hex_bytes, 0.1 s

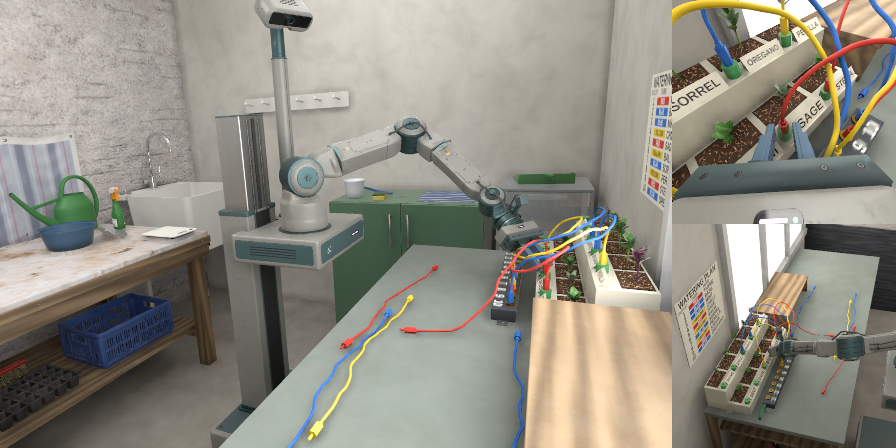R 494 380 1038, 32 60 -73, -92 1 -40, 24. Base. Camera 472, -1 23 97, 100 6 0

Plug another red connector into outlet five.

81F800755800800800C82800800800
